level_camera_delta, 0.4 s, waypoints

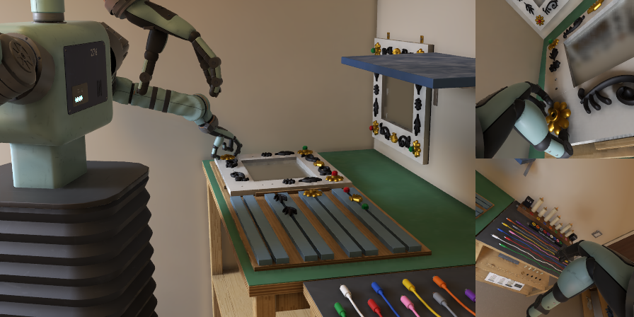R -81 101 787, 0 100 0, 98 0 -21, 81, tips 13 -10 103, 18 89 104, 3 90 105. L -49 468 1859, 1 100 1, -84 1 -54, 33, tips 12 -9 92, 13 -71 93, 5 -37 54. Base. Camera 495, -1 24 97, 100 3 0

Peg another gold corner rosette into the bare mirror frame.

L506478490500502500501t500500500i500500500m500500502 B500500500
